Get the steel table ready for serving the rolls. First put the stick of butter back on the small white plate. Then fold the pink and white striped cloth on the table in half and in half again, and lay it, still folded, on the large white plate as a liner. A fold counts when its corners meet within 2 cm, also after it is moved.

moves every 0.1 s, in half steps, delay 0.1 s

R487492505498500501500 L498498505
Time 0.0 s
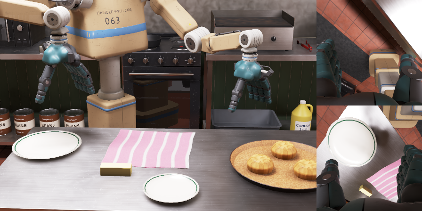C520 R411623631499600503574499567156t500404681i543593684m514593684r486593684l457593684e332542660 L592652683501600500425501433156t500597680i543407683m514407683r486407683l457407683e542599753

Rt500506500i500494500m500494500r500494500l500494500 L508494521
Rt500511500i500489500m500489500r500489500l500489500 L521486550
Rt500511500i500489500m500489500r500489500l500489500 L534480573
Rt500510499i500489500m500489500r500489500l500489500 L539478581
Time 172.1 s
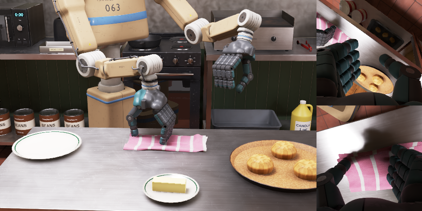C520 R488668636498600501596502471099t500438680i543563683m514563683r486563683l457563683e427612693 L573629669474591467583538540050t500540680i543464683m514464683r486464683l457464683e542590759

Ri500490500m500490500r500490500l500490500
Rt500512499i500491500m500491500r500491500l500491500
Ri500492500m500492500r500492500l500492500
Ri500492500m500492500r500492500l500492500
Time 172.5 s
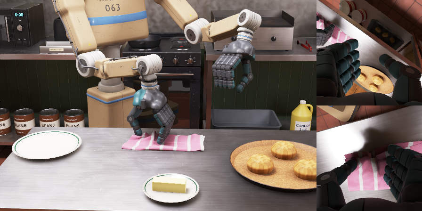C520 R488668636498600501596502471071t500456679i543553683m514553683r486553683l457553683e426612693 L573629669474591467583538540050t500540680i543464683m514464683r486464683l457464683e542590759

Rt500501501
Rt500500501
Ri500497500m500497500r500497500l500497500
hold
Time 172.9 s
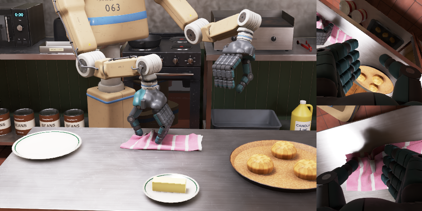C520 R488668636498600501596502471062t500458679i543546683m514546683r486546683l457546683e426612693 L573629669474591467583538540050t500540680i543464683m514464683r486464683l457464683e542590759

hold
Ri500498500m500498500r500498500l500498500
Rt500499500i500499500m500499500r500499500l500499500
R491506504t500493501i500504501m500504501r500504501l500504501
Rt500484501i500512500m500512500r500512500l500512500
R489506504t500479501i500516500m500516500r500516500l500516500
R489506506500502500500t500480500i500515500m500515500r500515500l500515500
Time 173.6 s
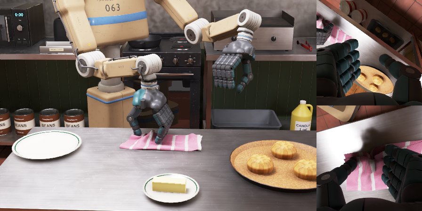C520 R487668636498600501596503471073t500451680i543550684m514550684r486550684l457550684e426612693 L573629669474591467583538540050t500540680i543464683m514464683r486464683l457464683e542590759

R489506506t500482500i500512500m500512500r500512500l500512500
R489506506t500486499i500508500m500508500r500508500l500508500
R489504506t500489499l500504500
R489504506
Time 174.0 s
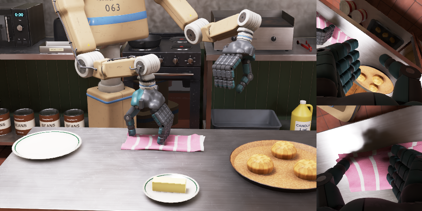C520 R486668637498600501595502470103t500435681i543563684m514563684r486563684l457563684e425612694 L573629669474591467583538540050t500540680i543464683m514464683r486464683l457464683e542590759

R489504504t500503500i500499500m500499500r500499500l500499500
R489500504t500514500i500494500m500494500r500494500l500494500
R489486506t500524500i500490500m500490500r500490500l500490500
R488470507501502502500t500527499i500489500m500488500r500489500l500489500
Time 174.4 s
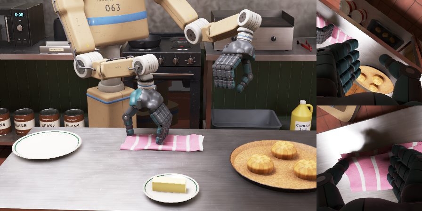C520 R484668637498600501595502470100t500436680i543562684m514562684r486562684l457562684e424613695 L573629669474591467583538540050t500540680i543464683m514464683r486464683l457464683e542590759

R483462506500510500500t500520499i500490500m500490500r500490500l500490500
R479468506500520500500t500488500i500504500m500504500r500504500l500504500
R477480507500526500500
R477492507499530498500
